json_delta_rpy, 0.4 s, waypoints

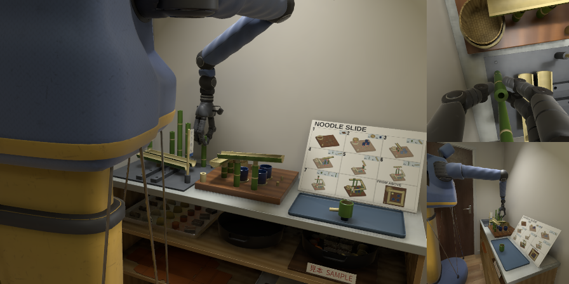R 844 -89 933, -4 2 -100, -92 38 4, 12, tips 0 -17 176, 15 18 178, -15 16 178. Base. Camera -751 -500 1341, 94 22 -24, 23 -97 3

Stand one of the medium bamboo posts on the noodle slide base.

{"arm": {"position": {"x": -0.4, "y": -0.3, "z": 13.8}, "grip": 0.00, "thumb": {"thumb_x": 0.0, "thumb_y": 8.2, "thumb_z": -2.1}, "index": {"index_x": 0.0, "index_y": -7.2, "index_z": -2.1}, "middle": {"middle_x": 0.0, "middle_y": -6.3, "middle_z": -2.1}}}
